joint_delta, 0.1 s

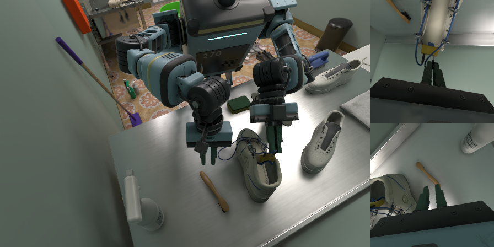R joints 136 26 -104 67 96 -83 -129, 665 -213 1076, 26 -6 -96, -19 -98 0, 16. L joints 97 -2 -48 80 16 -87 41, 685 -33 1104, 81 -14 -57, 18 98 1, 5. Torso joints 416. Base. Camera 886 -278 1560, -60 4 -80, 17 98 -8

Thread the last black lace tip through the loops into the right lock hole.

R500500500499500500500500 L494502498502497504502495 B500500500
